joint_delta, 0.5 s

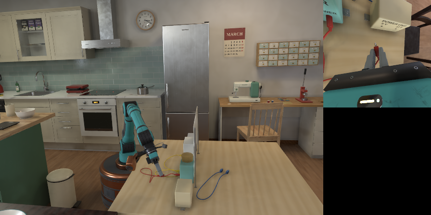R joints -8 36 64 18 48 89, 1097 202 100, 49 31 -82, 87 -6 49, 12. Base. Camera 2371 66 776, -97 12 -22, 13 99 -4

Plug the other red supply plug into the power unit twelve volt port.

R494616350369451688488 B500500500
